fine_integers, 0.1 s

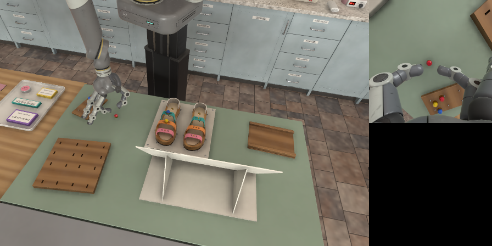R 389 39 52, 10 19 -98, 94 -33 3, 28, tips 0 -27 158, 30 124 157, 0 24 160, -30 124 157. Base. Camera 919 664 847, -59 -30 -75, -51 86 6
38872,3924,5194,-24678,-17608,-2875,2819,0,-2701,15772,3034,12427,15708,0,2449,16017,-3034,12442,15718,0,0,0

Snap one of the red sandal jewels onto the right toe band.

38795,3758,4412,-25123,-18599,-525,2806,0,-2653,15782,3034,12409,15784,0,2422,16004,-3034,12434,15726,2,3,-4
